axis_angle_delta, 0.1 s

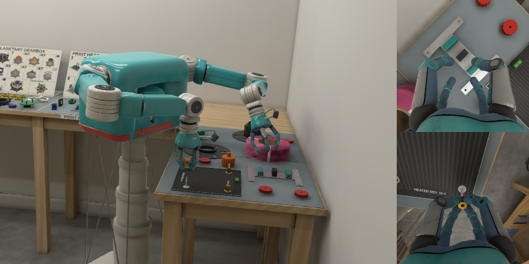R 417 -189 937, 1 1 -100, -8 -100 -1, 9, tips 0 -12 123, 11 0 123, 0 11 123, -12 0 123. L 544 141 959, 49 -13 -86, 41 -84 36, 46, tips 0 30 123, 30 0 123, 0 -30 123, -30 0 123. Base. Camera 1240 -1338 1471, -54 79 -28, 81 58 6

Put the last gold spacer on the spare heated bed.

right position: 0.0 0.0 -0.1; rotation: -0.34 -0.90 0.27 0.1; gripper: 0.0; thumb: 0.0 1.4 -0.8; index: -2.0 -0.3 -1.2; middle: 0.2 -2.1 -1.2; ring: 1.9 -0.3 -1.1
left position: 0.0 0.0 0.0; rotation: 0.40 0.49 -0.78 0.1; gripper: 4.6; thumb: 0.0 0.0 0.0; index: 0.0 0.0 0.0; middle: 0.0 0.0 0.0; ring: 0.0 0.0 0.0
base: 0.0 0.0 0.0
